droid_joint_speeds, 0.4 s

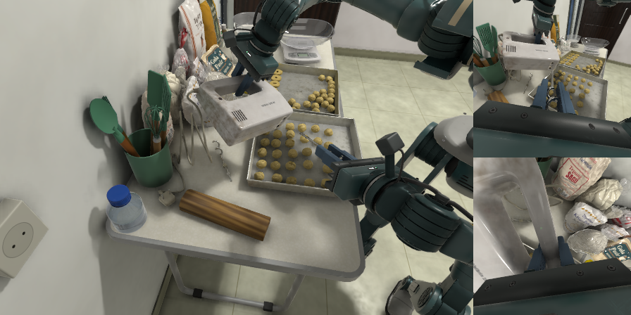R joints 76 103 -73 117 70 -85 20, 344 -552 931, 22 -36 -91, -11 -93 35, 23. L joints 61 -3 -68 74 -65 52 -73, 378 -258 940, -36 -89 -27, -89 42 -20, 18. Torso joints 318. Camera 771 -107 1323, -48 -49 -73, -73 69 1

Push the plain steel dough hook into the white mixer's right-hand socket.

[0.01, -0.05, 0.02, -0.30, 0.54, -0.20, 0.10, 1.00, -0.33, -0.06, 0.19, -0.12, 0.28, -0.01, -0.12, 1.00, 0.000]
